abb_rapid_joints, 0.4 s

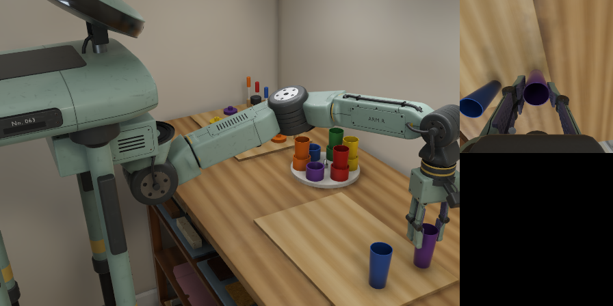R joints 4 108 88 69 -106 -98 -149, 694 -394 94, 0 0 -100, 97 -26 0, 40. Torso joints 612. Base. Camera -38 -1025 747, 37 81 -45, 90 -43 -3
MoveAbsJ [4.2,107.5,87.9,68.7,-105.8,-98.0,-149.3], vmax, fine, tool0;
g_MoveTo 40.0;
Set_torso [611.7];
Set_base [0.0,0.0,0.0];

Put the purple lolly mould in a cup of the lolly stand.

MoveAbsJ [-5.6,111.4,83.6,75.6,-109.5,-100.8,-149.3], vmax, fine, tool0;
g_MoveTo 37.3;
Set_torso [610.1];
Set_base [-0.1,0.0,0.0];
